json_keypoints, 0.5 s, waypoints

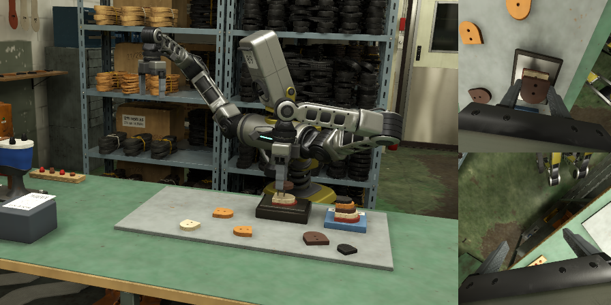R 356 -348 285, 0 0 -100, 0 100 0, 110. L 366 292 107, 0 0 -100, -86 -50 0, 51. Base. Camera 1389 1110 512, -68 -69 -24, -72 70 4
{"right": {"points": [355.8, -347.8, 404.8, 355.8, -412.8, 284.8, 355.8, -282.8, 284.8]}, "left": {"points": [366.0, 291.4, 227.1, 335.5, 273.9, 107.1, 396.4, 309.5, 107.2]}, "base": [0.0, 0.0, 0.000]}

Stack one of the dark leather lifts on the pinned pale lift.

{"right": {"points": [355.9, -347.7, 404.6, 355.8, -412.8, 284.6, 355.8, -282.8, 284.6]}, "left": {"points": [366.0, 291.6, 199.1, 340.0, 276.2, 79.1, 391.9, 307.2, 79.1]}, "base": [-0.6, 0.0, 0.000]}
